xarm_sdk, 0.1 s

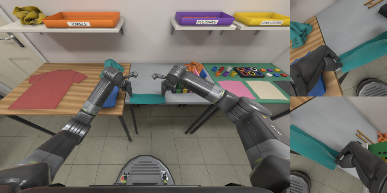R 532 -123 57, -26 7 -96, 96 0 -26, 0, tips 15 39 125, 17 52 126, 6 45 63, -10 43 56, -22 42 51. L 532 96 57, -26 -22 -94, -96 0 27, 0, tips 15 -39 126, 16 -53 126, 6 -45 63, -10 -43 56, -22 -42 51. Base. Head 0 47. Camera 105 0 565, 63 0 -78, 0 -100 0
right.set_servo_cartesian([532.4, -123.4, 56.8, -164.7, -3.7, 89.2])
right.set_gripper_position(0)
right.move_thumb(15.0, 39.5, 125.4)
right.move_index(16.6, 52.3, 125.8)
right.move_middle(6.2, 44.9, 62.9)
right.move_ring(-9.9, 43.5, 55.6)
right.move_little(-21.8, 41.5, 50.9)
left.set_servo_cartesian([531.7, 96.2, 56.6, 164.0, -12.1, -86.5])
left.set_gripper_position(0)
left.move_thumb(14.7, -39.1, 125.8)
left.move_index(16.3, -52.7, 125.9)
left.move_middle(6.4, -45.2, 62.5)
left.move_ring(-9.8, -42.6, 55.9)
left.move_little(-21.9, -41.5, 51.0)
base.move(0.0, 0.0, 0.0)
head.move(-0.1, 47.1)

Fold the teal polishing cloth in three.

right.set_servo_cartesian([545.6, -123.8, 47.1, -157.7, -2.5, 88.8])
right.move_thumb(16.0, 53.8, 120.3)
right.move_index(18.9, 38.5, 120.5)
right.move_middle(6.2, 45.0, 62.9)
right.move_ring(-10.1, 43.0, 55.7)
right.move_little(-21.4, 41.5, 51.0)
left.set_servo_cartesian([543.0, 95.9, 47.0, 156.8, -12.1, -85.0])
left.move_thumb(15.9, -55.1, 120.7)
left.move_index(18.3, -39.3, 121.1)
left.move_middle(6.4, -45.0, 63.2)
left.move_ring(-9.9, -42.0, 56.1)
left.move_little(-21.4, -40.9, 51.3)
base.move(-0.1, 0.0, 0.0)
